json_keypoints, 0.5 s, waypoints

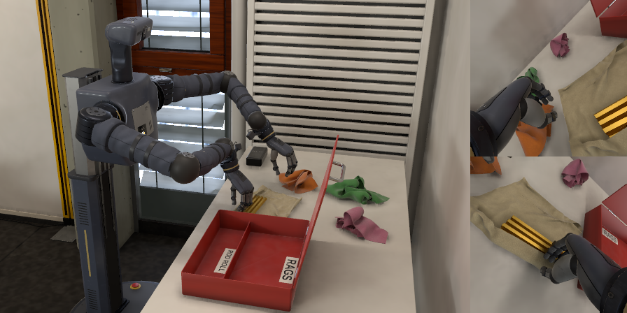R 452 69 834, -25 2 -97, 96 -9 -25, 16, tips 15 31 125, 21 62 125, 4 62 125, -12 63 122, -28 65 109. L 566 254 898, 7 -1 -100, -99 12 -7, 23, tips 15 -28 124, 21 -65 125, 4 -66 125, -13 -66 121, -27 -68 110. Base. Camera 1031 -1624 1747, -31 87 -38, 94 33 0
{"right": {"points": [481.9, 66.1, 950.6, 434.7, 70.6, 838.9, 469.7, 67.5, 829.8], "thumb": [15.0, 31.0, 124.6], "index": [21.1, 62.2, 125.4], "middle": [4.1, 62.3, 125.2], "ring": [-12.2, 62.6, 121.7], "little": [-27.7, 64.9, 109.3]}, "left": {"points": [557.5, 255.2, 1018.2, 544.8, 256.5, 897.0, 586.9, 251.6, 900.0], "thumb": [14.9, -28.0, 124.5], "index": [21.0, -65.4, 125.0], "middle": [4.3, -65.6, 125.3], "ring": [-12.8, -65.8, 121.2], "little": [-27.5, -68.0, 109.6]}, "base": [0.0, 0.0, 0.000]}

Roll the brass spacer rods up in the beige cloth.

{"right": {"points": [478.3, 66.0, 946.4, 431.0, 70.5, 834.7, 466.1, 67.4, 825.6], "thumb": [14.7, 30.8, 124.2], "index": [21.1, 62.4, 125.5], "middle": [4.1, 62.7, 124.8], "little": [-27.6, 64.7, 109.3]}, "left": {"points": [557.5, 255.3, 1018.2, 544.8, 256.6, 897.0, 586.8, 251.6, 900.0], "thumb": [15.1, -28.3, 124.7], "middle": [4.3, -66.2, 125.2], "ring": [-12.7, -66.3, 121.6], "little": [-27.4, -68.2, 109.6]}}
